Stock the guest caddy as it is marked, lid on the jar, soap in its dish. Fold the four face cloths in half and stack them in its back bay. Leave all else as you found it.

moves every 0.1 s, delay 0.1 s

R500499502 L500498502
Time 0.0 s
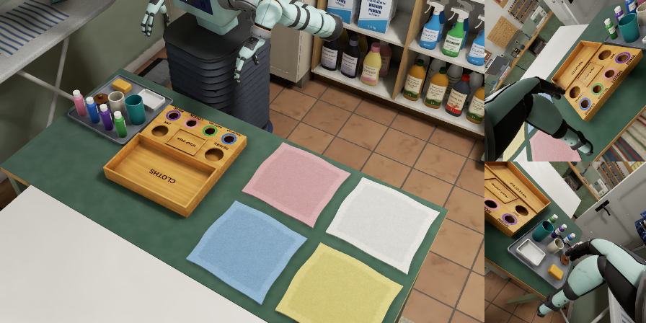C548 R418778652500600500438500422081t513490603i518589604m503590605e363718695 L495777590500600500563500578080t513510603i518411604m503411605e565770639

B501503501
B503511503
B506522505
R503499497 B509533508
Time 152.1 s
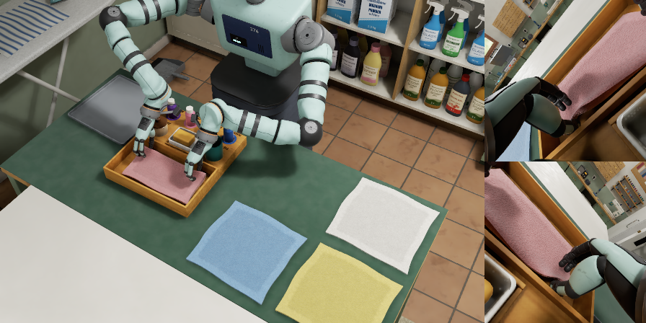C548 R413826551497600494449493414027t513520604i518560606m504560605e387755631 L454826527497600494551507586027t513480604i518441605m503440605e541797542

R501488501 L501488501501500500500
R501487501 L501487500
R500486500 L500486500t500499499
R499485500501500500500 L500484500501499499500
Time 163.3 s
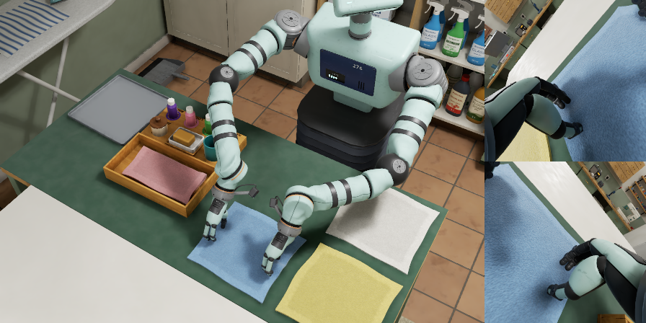C548 R473832474500600499445500417035t512515605i518562606m504562605e478766565 L512832448500600500556500583035t513484604i518437605m503437605e595789496

Rt500505500i500494500m500495500 Lt500496500i500505500m500504500
Rt500505500i500494500m500495500 Lt500496500i500505500m500504500
Rt500506499i500494499m500495500 Lt500496500i500505500m500504501
Rt500506499i500493499m500495500 Lt500496500i500505500m500504501
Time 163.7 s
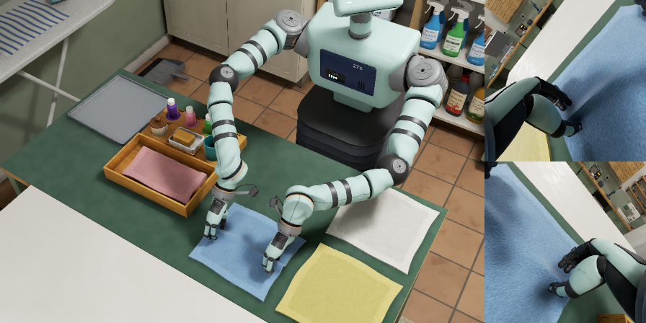C548 R473832474500600499445500417024t512519605i518556606m504556605e478766565 L512832448500600500556500583027t513482604i518442605m503442605e595789496

Rt500506500i500494500m500495500 Lt500495500i500506500m500504500
Rm500496500 Lt500495500i500506500m500505500
Rt500504500i500495500m500496500 Lt500495500i500506500m500505500
Rt500506500i500494500m500496501 Lt500495500i500507500m500505500
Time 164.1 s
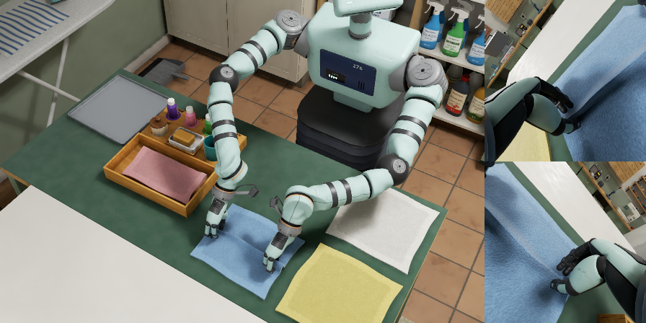C548 R473832474500600499445500417015t512524605i518551606m504551605e478766565 L512832448500600500556500583017t513477605i518448606m503447605e595789496

Rt500507499i500493499m500495500 Lt500495500i500507500m500505500
Ri500493500m500495500 Lt500494500i500507499m500505500
Rt500507500i500492499m500494500 Lt500494500i500508499m500505500
Rt500502500i499497499m500494500 Lt500492499i500508498m500506499
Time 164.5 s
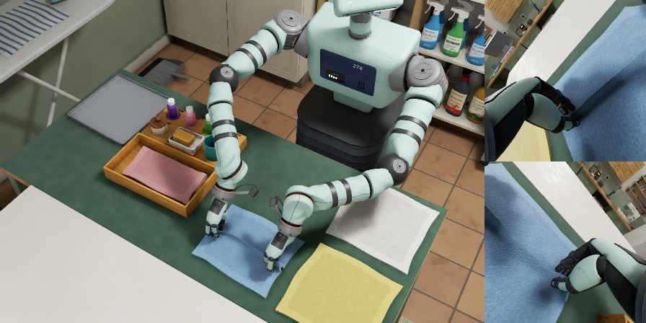C548 R473832474500600499444500417008t513526605i518547607m504546606e479766565 L512832448500600500556500583009t513475605i518454606m503452606e595789496

Rt500502499m500494499 Lt500497499i500507498m500506499
Rt500506499i499498499m500498499 Li499506498m500507499
Rt501516496i499491497m500496497 Lt500491498i499503499m500503499
Rt502525491i499487494m500493496 Lt501481495i498508497m501505497
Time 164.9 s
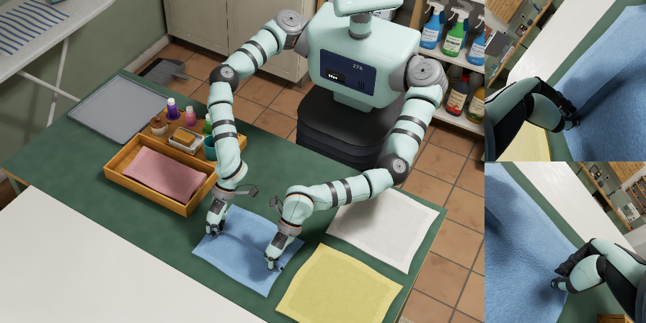C548 R473832474500600500445500417004t512526606i517541605m504544606e479766565 L512832448500600500556500583006t512475605i518459605m503455606e595789496

Rt503531487i498483492m500491495 Lt503473490i498513494m501507495
Lt504471488i498516492m501509495
Rt503528488 Li498517492
Rt503529488 Lm500509495
Rt503529487m501494497
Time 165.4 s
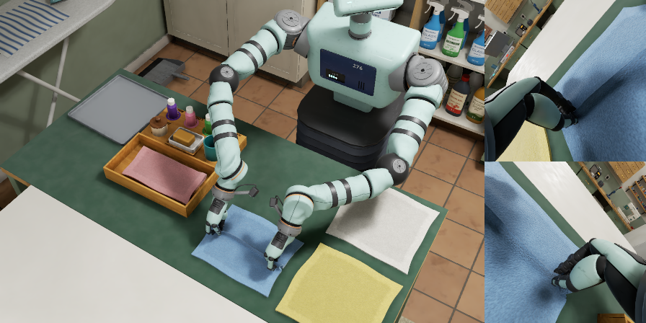C548 R473832474500600500444500417000t513528605i519541605m502541604e479766565 L512832448500600500556500583001t512471605i518458605m504456605e595789496

Lt503473488
Ri497483491m502493497 Lm500509496
Rt503529487
hold
Lt503472488
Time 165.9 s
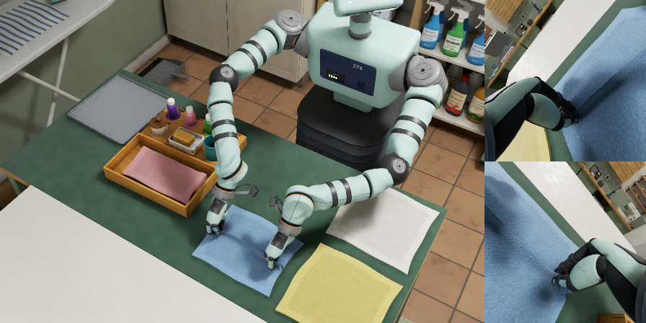C548 R473832474500600500445500417000t513529605i518541605m505540604e479766565 L512832448500600500556500583001t512471605i518458605m504456605e595789496

hold
hold
Li497517491
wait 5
R500497501 L501497500
R500492501 L501493500
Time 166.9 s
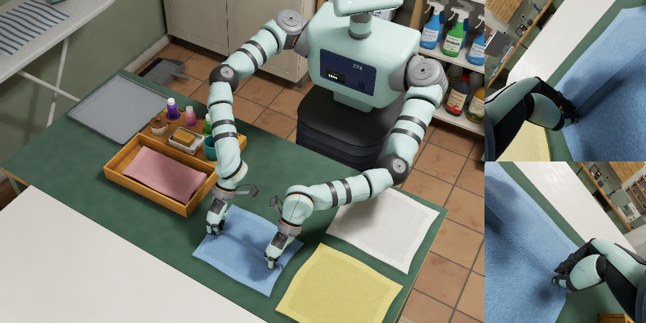C548 R473832474500600500445500417000t513529605i518541605m505541604e478765565 L512832448500600500556500583001t512471605i519458605m504456606e595789496

R500489501 L502489501
R501488502 L502487502
R502487502 L502486502
R501485502 L501486501
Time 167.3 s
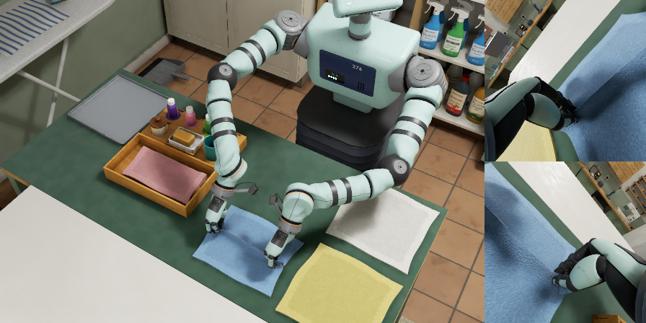C548 R473828474500600500445500417000t513529605i518541605m505541604e478762566 L512828448500600500556500583001t512470605i519458606m504456606e595787495

R500482502 L501482501
R501479501 L501478501
R501475501 L501475501
R501473502 L501474502
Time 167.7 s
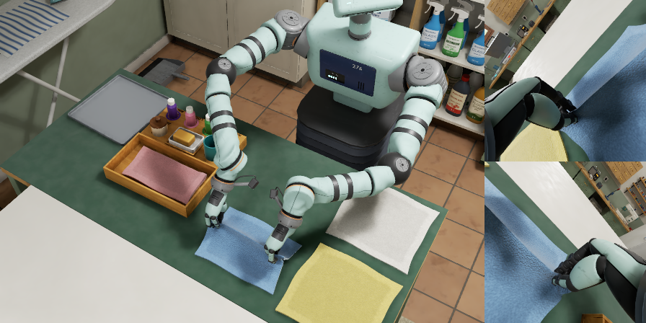C548 R473820474500600500444500417000t513529605i518541605m505541604e477757567 L512820448500600500556500583001t512470605i519458606m504456606e595784493

R501473502 L501473502
R501473502 L502473501e497484497
R501473502 L502472502
R501472502 L503472504500499500500
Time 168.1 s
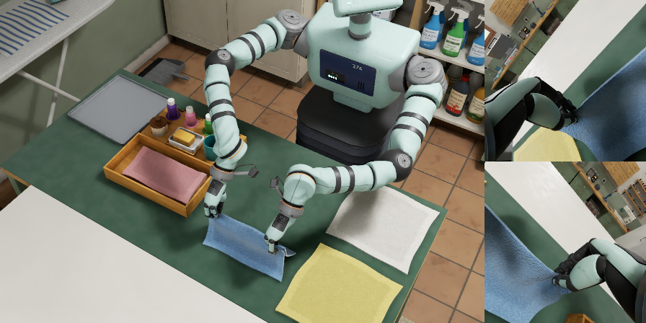C548 R473808474500600500445500417000t513529605i518541605m505541604e476750568 L512808448500600500556500583001t512470605i519458606m504456606e595778492

R502470504500498500500 L504470507500498500500
R503469505500497500500 L506469508500497500500
R503470505500497500500 L506470509500497500500
R503472504500497500500 L506473508500498499500
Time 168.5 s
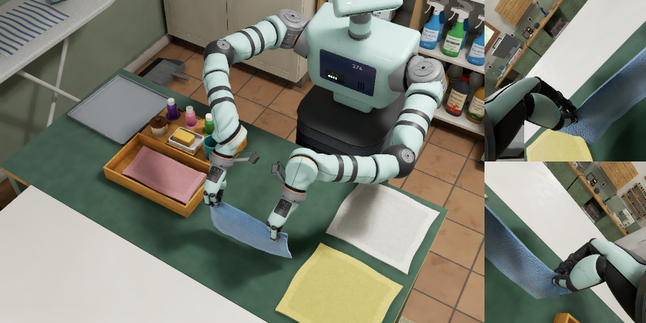C548 R474796476500600500447500415000t513529605i518541605m505541604e476743571 L514796450500600500553501585001t512470605i519458606m504456606e596773491

R502478504 L505478506500498500500
R501486503501499500500 L503485505
R501492502 L502492503
R501497501500499500500
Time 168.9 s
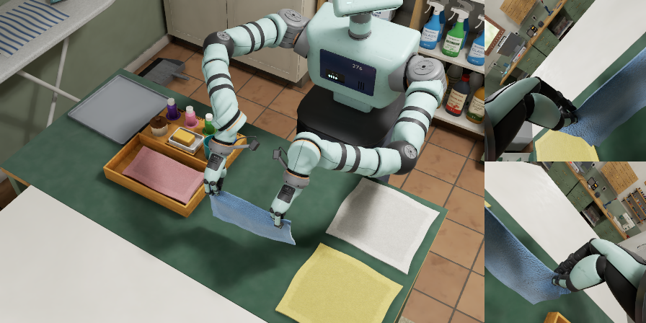C548 R474788477500600500449500414000t513529605i518541605m505541604e476740571 L515788453500600499551501586001t512470605i519458606m504456606e595770490

hold
hold
hold
hold
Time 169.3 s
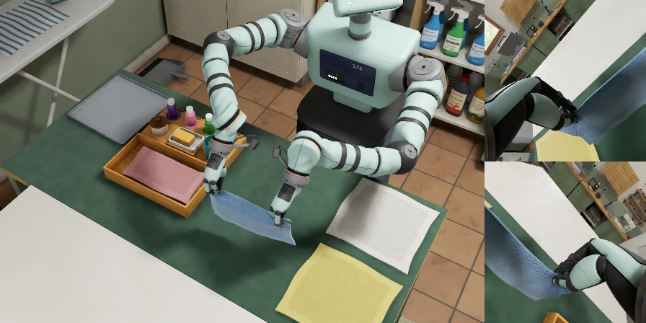C548 R474788476500600500450500413000t513529605i518541605m505541604e476740572 L515788453500600500551501586001t512470605i519458606m504456606e595770490

hold
R502499502
L502499502
hold
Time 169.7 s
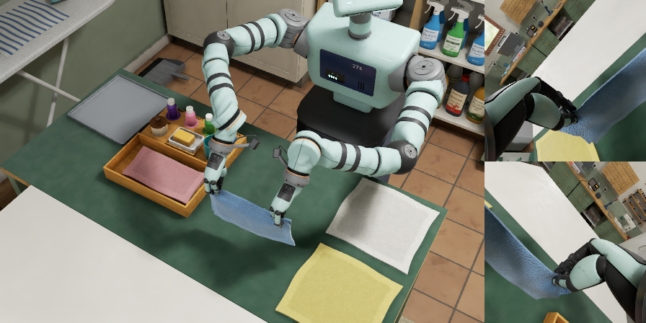C548 R474788477500600500450500413000t513529605i518541605m505541604e476740572 L515788453500600500551501586001t512470605i519458606m504456606e596770490

L501498501
L501498501
hold
hold
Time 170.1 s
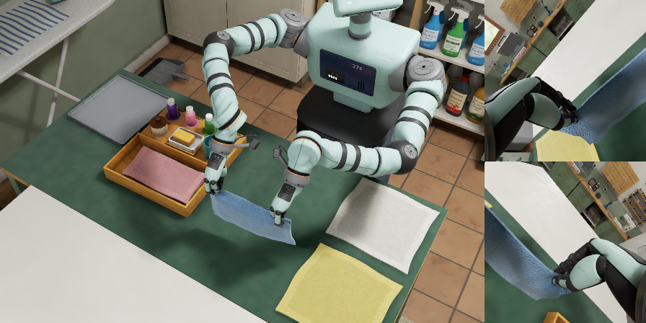C548 R474788477500600500450500413000t513529605i518541605m505541604e476740572 L515788453500600500551501586001t512470605i519458606m504456606e596770490

hold
hold
hold
hold
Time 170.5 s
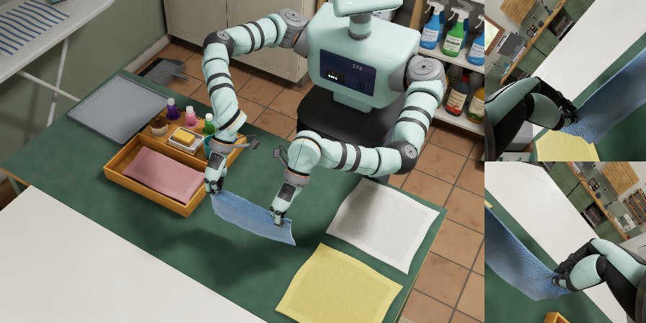C548 R474788477500600500450500413000t513529605i518541605m505541604e476740572 L515788453500600500551501586001t512470605i519458606m504456606e596770490

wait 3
B500497500
B500489500
B500479500
B500469500
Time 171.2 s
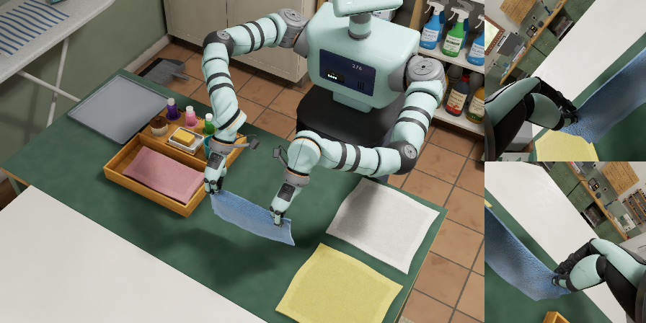C548 R473788478500600500450500413000t513529605i518541605m505541604e472740574 L514788454499600500551500586001t512470605i519458606m504456606e592770493

R495499505 B500459501
B500451501
B500445500
B500440500
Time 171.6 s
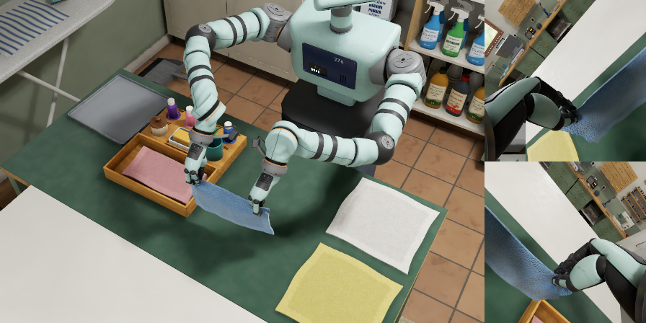C548 R456788489500600500450500413000t513529605i518541605m505541604e454740586 L497788465500600500551501586001t512470605i519458606m504456606e574770504

B500436501
B500435501
B500435500
B500436500
